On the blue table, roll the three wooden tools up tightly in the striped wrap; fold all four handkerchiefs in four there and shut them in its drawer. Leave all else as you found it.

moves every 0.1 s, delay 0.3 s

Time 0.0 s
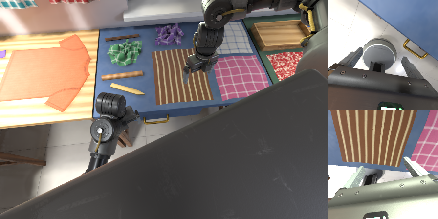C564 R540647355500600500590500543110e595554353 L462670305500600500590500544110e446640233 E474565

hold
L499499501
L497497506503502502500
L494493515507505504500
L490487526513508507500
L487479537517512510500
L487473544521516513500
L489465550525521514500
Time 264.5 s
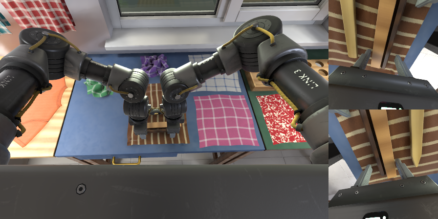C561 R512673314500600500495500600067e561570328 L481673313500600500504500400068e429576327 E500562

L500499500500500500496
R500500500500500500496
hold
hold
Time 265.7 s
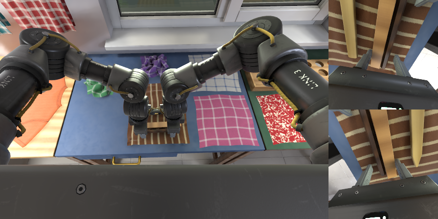C561 R512673314500600500495500600060e561570328 L481673313500600500504500400061e429576327 E500562

hold
R500500500500500500497 L500500500500500500497
hold
R500500500500500500497 L500500500500500500497
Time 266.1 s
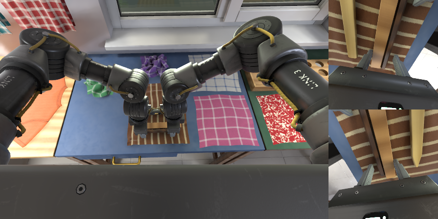C561 R512673314500600500495500600056e561570328 L481673313500600500504500400058e429576327 E500562

hold
L500500500500500500497
hold
R500499500500500500497 L500500500500500500497
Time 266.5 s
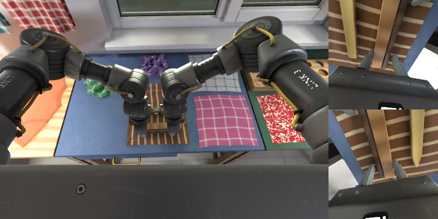C561 R512673314500600500495500600050e561570328 L481673313500600500504500400052e429576326 E500562

R500500500500500500496
R500500500500500500497
hold
hold
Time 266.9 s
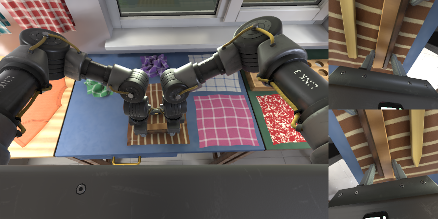C561 R512673314500600500495500600046e561570328 L481673313500600500504500400046e429576327 E500562

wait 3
R500499500500500500509 L500499500500500500508
R500498500 L500498500
R500494499 L500494500
R500491499 L500491499
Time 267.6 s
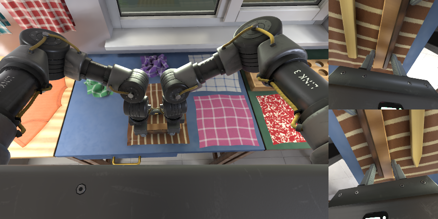C561 R512673314500600500495500600045e561570328 L481673313500600500504500400046e429576327 E500562

R500489499 L500489499
R501489499500500500496 L499490497500500500496
R501493495e499493501 L499493495e501493502
R501497490e497498500 L499497490
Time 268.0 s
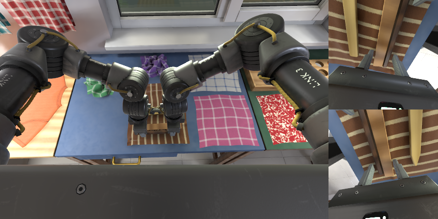C561 R512670314500600500495500600054e561569329 L481670313500600500504500400054e428575327 E500562

R501500483500500500496e495502499 L500500484500500500496
R502501480e496504499 L499501480
R502501479500500500496 L499501480500500500496
R502502482 L499501483
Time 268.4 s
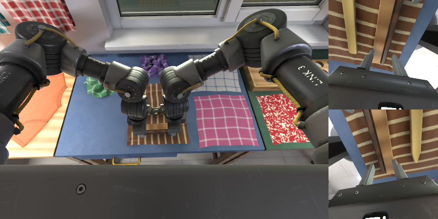C561 R512668311500600500495500600046e561567329 L480668310500600500504500400046e429572327 E500562

R502503486500500500496 L500503487500500500496
R502505491 L500505491
R501507494500500500496 L500507493500500500496
R500509496 L499508495
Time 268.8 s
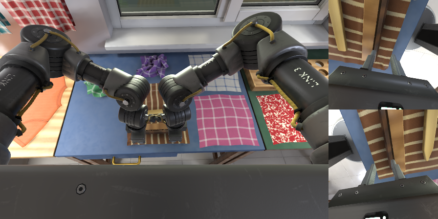C561 R513668304500600500495500600038e560568329 L480668303500600500504500400038e430574327 E500562

R500509498500500500496 L499509498500500500496
R500509499 L500510500
R500508500500500500496 L500509500500500500496
R500507500 L500507500
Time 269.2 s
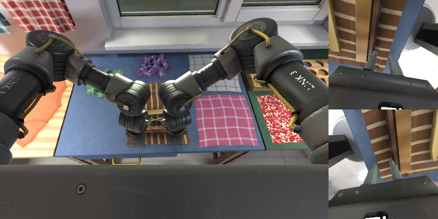C561 R513671301500600500495500600030e559571328 L480671300500600500504500400030e431577326 E500562

R500504500500500500496 L500504501500500500496
R500502501 L500502502
R500502503500500500496 L500502503500500500496
hold
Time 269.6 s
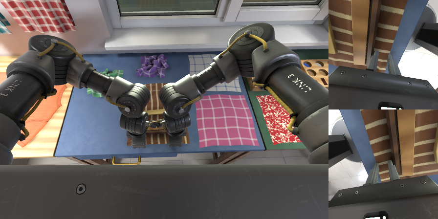C561 R513674301500600500495500600022e559574327 L480674300500600500504500400022e431580326 E500562

R500502504500500500496 L500502504500500500496
R500502505 L500502505
R500502504500500500496 L500502504500500500496
hold
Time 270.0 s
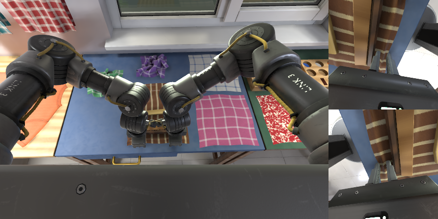C561 R513674302500600500495500600015e559574328 L480674301500600500504500400015e430580326 E500562

R501502501500501500497 L499502501501500500497
hold
R500502501500500500497 L499502501500500500497
hold
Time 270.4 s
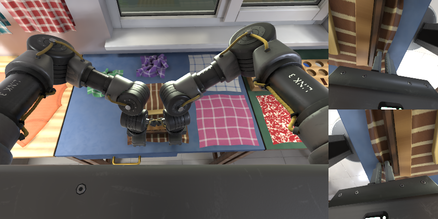C561 R513674303500600500495500600006e560574328 L480674302500600500504500400006e430580326 E500562

hold
L500502500
R500500501 L500501501
R500498502 L500499501
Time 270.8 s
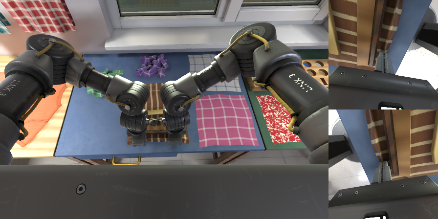C561 R513674303500600500495500600002e560574328 L480674302500600500504500400002e430579326 E500562

R500496502 L500496502
R500493502 L500493502
R500491503 L500490503
R500489506 L499489505
R500490509498500500500 L499490509498500500500
R500493512495500500500 L500493512494500500500
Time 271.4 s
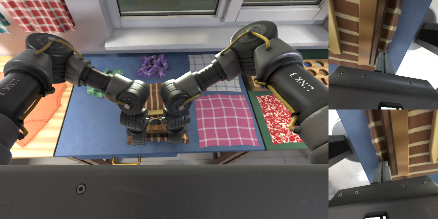C561 R513673303500600500495500600002e560572328 L480673302500600500504500400002e430578326 E500562

R500496513492500499500 L500497513491499500500
R499499512491500499500 L499499511491500500500
R499500509491500500500 L500500509492500499500
R500500506492500500500e502496501 L500500506493500499500
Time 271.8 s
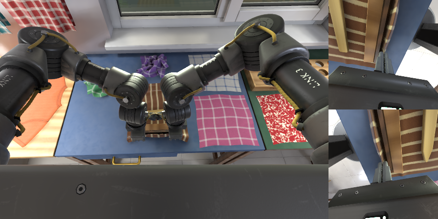C561 R513669307500600497495503600002e562569329 L480669306500600497504497400002e428575327 E500562

R500500504495500500500e500498500 L500500504495500499500
Re499498500 L500499502497500500500
hold
hold
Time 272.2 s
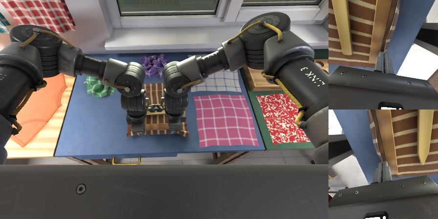C561 R513669310500599485495515599002e564568329 L480669309501599485504485401002e425574327 E500562

hold
hold
R500500502503500500507 L500501502504500500507
R500501503506500500512 L500502503507500500512
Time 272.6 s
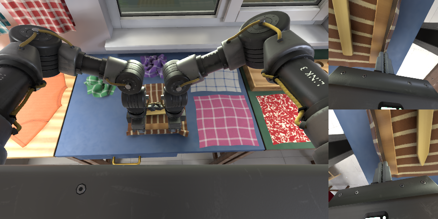C561 R513669311501599483495517598002e563568329 L479669310501598482505482402002e425574327 E500562

R500501504509500500500 L500502504509500501500e505497502
R500501504509500500514 L499501504509500501504
R500500505509500501500 L500500505509500501500
R500500505509500501504 L500500505509500500504
R500500505509500500500 L500500505509500500500
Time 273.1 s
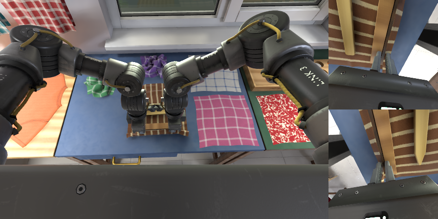C561 R513669312501599490495510599014e563568329 L480670311501599490505490401014e426573327 E500562

R499499504508500500500 L499499504508500500503
R499499505506500500500 L500499505506500500500
R500499506504500500506 L500499506504500500503
R500500507503500500500 L500500507503500501500
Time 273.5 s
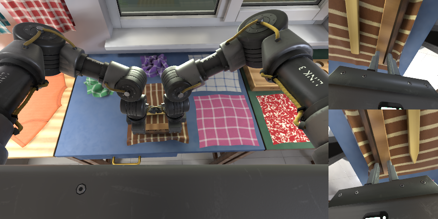C561 R513669314500600502495498600022e562567329 L479669313500600502505502400022e427573327 E500562

R500499507503500500500 L499499507503500501500
R499499507 L500499507
R500499506 L499499506
R500499506 L500500506
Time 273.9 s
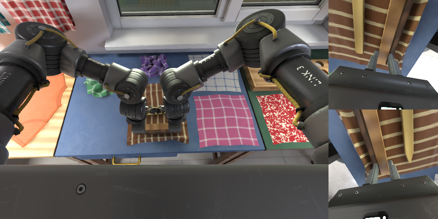C561 R513669316500600509495491600028e561567329 L479669315500600509505509401028e429572327 E500562

R500499506 L500500506500500500503
L500499504
hold
R500500500
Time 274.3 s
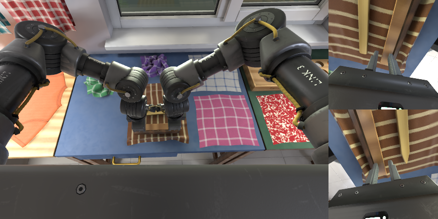C561 R513669319500599510495490599028e561566329 L479669318499599511505511401028e429572328 E500562

hold
hold
hold
hold
R500498498499500500512 L501499498499500500509
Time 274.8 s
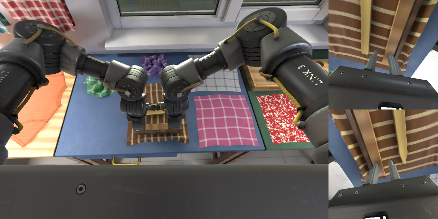C561 R513669320500599510495490599028e561566329 L479669319499599511505511401031e428572328 E500562

R499497497497500500522 L501497497497500499519
R499496496496500500500 L502496495496500499500
R499497495496500500516 L502497494496500500508
R499499492496500500500 L502499492496500500500
R499500490496500500503 L502500490495500500503
R499501489496500500500 L501501489496500500500
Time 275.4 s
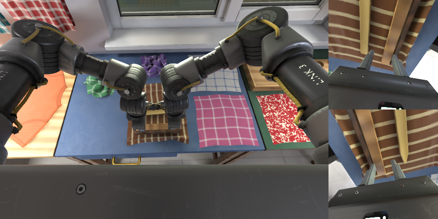C561 R512668319500600507495493600050e561566329 L479668318500600507505507400050e427571328 E500562

R499501490496500500500 L501502490497500500500
R499504494 L501504494
R500507498 L501506498499500500500
R500510499e497504499 L500509500
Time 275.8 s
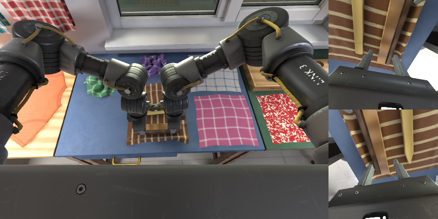C561 R512668316500600502495498600055e562566329 L480668314500600502505502400056e428572328 E500562

R500511500 L500511500
R500510500 L500510500
R500508500 L500508500
R500504500 L500505500
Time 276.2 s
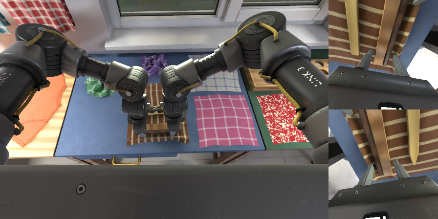C561 R512670314500600500495500600055e561568329 L480670313500600500505500400056e428574327 E500562

hold
hold
R500500500500500500497 L500499500500500500497
hold
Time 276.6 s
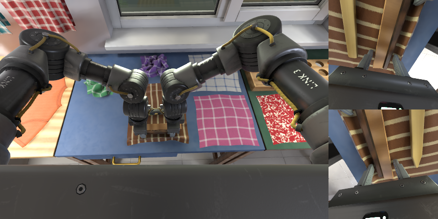C561 R512673314500600500495500600055e561570328 L480673313500600500505500400056e428576326 E500562

L500500500500500500497
R501500500500500500497
R500500500500500500497 L500500500500500500497
R500500500500500500497
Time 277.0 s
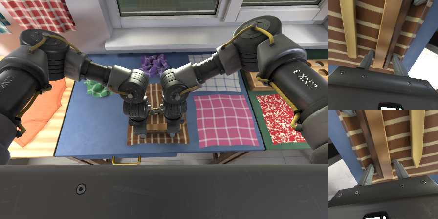C561 R512673314500600500495500600053e561570328 L480673313500600500505500400053e428576326 E500562

R500500499500500500497 L500500500500500500497
R500500500500500500497
R500500500500500500497 L500500500500500500497
R500500500500500500497
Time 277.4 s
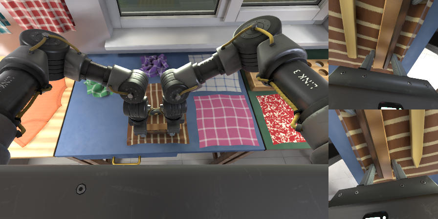C561 R512673314500600500495500600047e561570328 L480673313500600500505500400047e428576326 E500562

L500500500500500500497
R500500500500500500497 L500500500500500500497
hold
R500500500500500500497 L500500500500500500497
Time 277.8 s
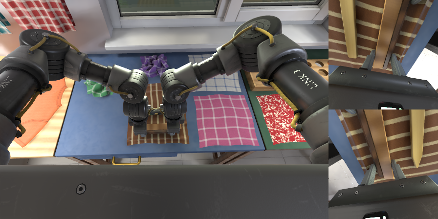C561 R512673314500600500495500600044e561570328 L480673313500600500505500400044e428576326 E500562

hold
R500501500500500500497 L500501500500500500497
hold
R500501500501500500497
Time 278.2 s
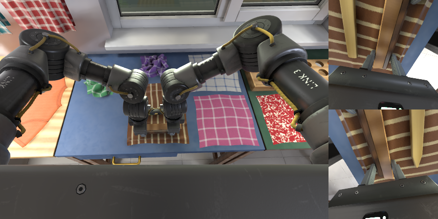C561 R512673314500600500495500600043e561570328 L480673313500600500505500400043e428576327 E500562

hold
hold
R500501500500500500500
hold
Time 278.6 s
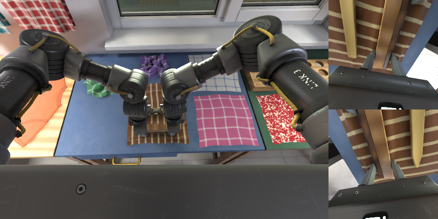C561 R512673314500600500495500600043e561570329 L480673313500600500505500400043e428576327 E500562

hold
hold
hold
hold
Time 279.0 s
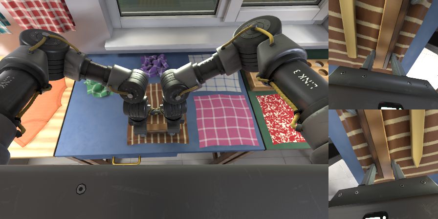C561 R512673314500600500496500600043e561570328 L480673313500600500505500400043e428576327 E500562

hold
hold
hold
hold
hold
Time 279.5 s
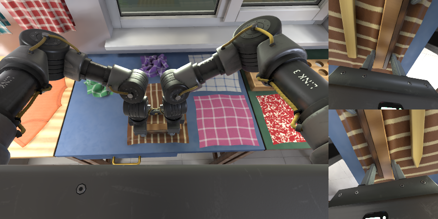C561 R512673314500600500496500600043e561570328 L480673313500600500505500400043e428576327 E500562

hold
hold
hold
hold
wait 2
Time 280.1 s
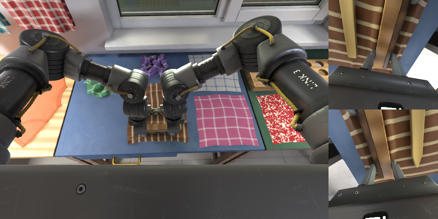C561 R512673314500600500496500600043e561570328 L480673313500600500505500400043e428576327 E500562

L500500500500500500497
hold
hold
hold
hold
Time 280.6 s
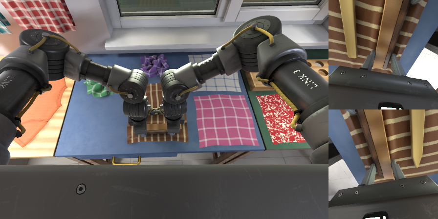C561 R512673314500600500496500600043e561570328 L480673313500600500505500400043e428576326 E500562

R500501501500500500497
hold
L500501501501500500497
hold
hold
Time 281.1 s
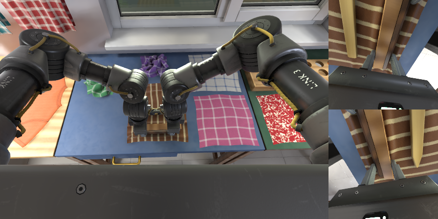C561 R512673314500600500495500600043e561570328 L480673313500600500505500400043e428576327 E500562

R500500500
hold
L500500500500500500500
hold
hold
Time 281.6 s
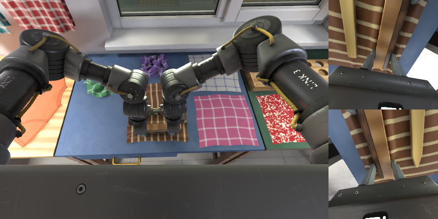C561 R512673314500600500496500600043e561570328 L480673313500600500505500400043e428576326 E500562

R500501500500500500497
L500501500500500500497
hold
hold
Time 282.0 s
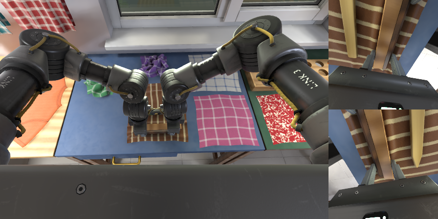C561 R512673314500600500495500600043e561570328 L480673313500600500505500400043e428576326 E500562

hold
hold
hold
R500498501 L500499501
R500497502 L500497502
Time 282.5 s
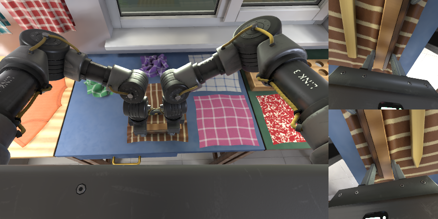C561 R512673314500600500496500600043e561570328 L480673313500600500505500400043e428576326 E500562

R500497505 L499497504
R500499507500500500497 L499499507500500500497e500493502
R500499509 L499499509e500495501
R500500511 L500500511e499496501
R500500510 L500500510
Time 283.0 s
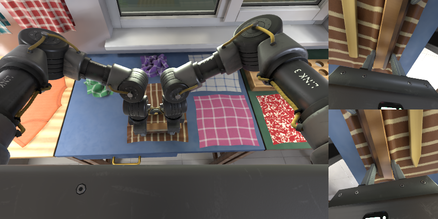C561 R512672315500600500495500600043e561569328 L480673313500600500505500400043e428576327 E500562

R500500509 L500500509
hold
hold
hold
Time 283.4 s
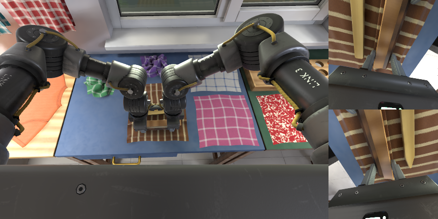C561 R512673319500600500495500600043e561569329 L480673317500600500504500400043e428574327 E500562

hold
hold
hold
hold
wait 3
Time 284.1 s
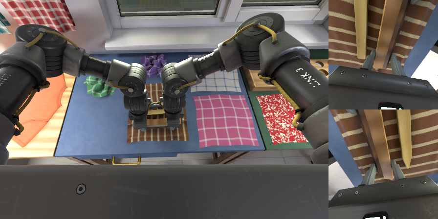C561 R512672320500600500495500600043e561569329 L480673319500600500504500400043e428574327 E500562

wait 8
R500500500500500500497
L500500500500500500497
hold
hold
hold
hold
hold
hold
R500496500 L500496500
R500494500 L500494500
R500492500 L500492500
R500494499 L500494499
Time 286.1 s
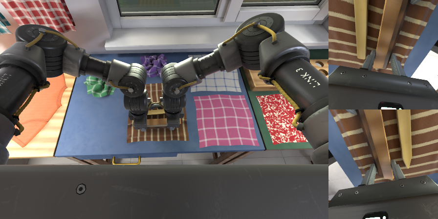C561 R512673320500600500495500600042e561569329 L480673319500600500504500400043e428574327 E500562

R500496500 L500496500
hold
hold
hold
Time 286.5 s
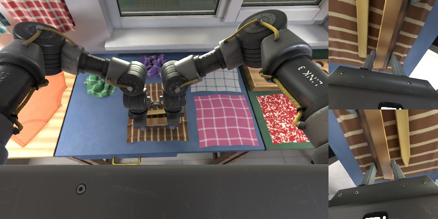C561 R512670320500600500495500600042e562567329 L480670319500600500505500400043e428572327 E500562

hold
hold
hold
hold
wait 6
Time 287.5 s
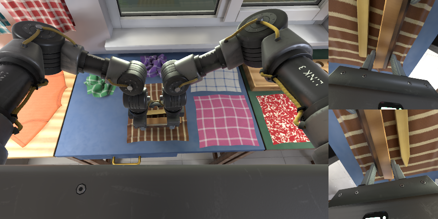C561 R512670320500600500495500600042e562567329 L480670319500600500505500400043e428572327 E500562

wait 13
R500499500500500500497
L500499500500500500497
hold
hold
R500500499
hold
hold
hold
hold
R500500500
hold
hold
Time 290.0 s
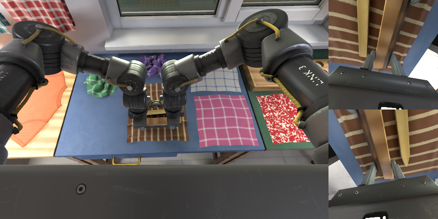C561 R512670320500600500496500600042e562567329 L480670319500600500504500400043e428572327 E500562

R500500503506500500500 L500500503506500500500
R500501507512500501500 L500501507512500500500
R499501509515500501500 L499501509515500500500
R499501508514500501500 L500501508514500501500
R500502506510500500500 L500503505509500501500
R500505503 L500505502
